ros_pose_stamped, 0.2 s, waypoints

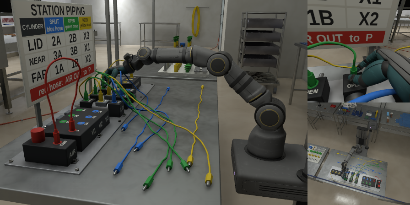R 730 -52 67, 41 56 -72, 85 -52 7, 4, tips 16 28 105, 13 53 106, 5 38 52. Base. Camera 293 1011 357, 19 -93 -31, -98 -20 0
pose: {position: {x: 0.7304, y: -0.0518, z: 0.0673}, orientation: {x: -0.802, y: -0.465, z: -0.342, w: 0.152}}
gripper: {position: 0.0045}
thumb: {thumb_x: 0.0165, thumb_y: 0.0282, thumb_z: 0.1048}
index: {index_x: 0.0128, index_y: 0.0528, index_z: 0.1059}
middle: {middle_x: 0.0053, middle_y: 0.0377, middle_z: 0.0523}
base: {forward: 0.0000, left: 0.0000, turn_left: 0.000}

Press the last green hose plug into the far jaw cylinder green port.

pose: {position: {x: 0.7221, y: -0.0645, z: 0.0888}, orientation: {x: -0.803, y: -0.465, z: -0.342, w: 0.152}}
gripper: {position: 0.0100}
thumb: {thumb_x: 0.0165, thumb_y: 0.0232, thumb_z: 0.1038}
index: {index_x: 0.0128, index_y: 0.0578, index_z: 0.1049}
middle: {middle_x: 0.0053, middle_y: 0.0377, middle_z: 0.0533}
base: {forward: 0.0000, left: 0.0002, turn_left: 0.000}
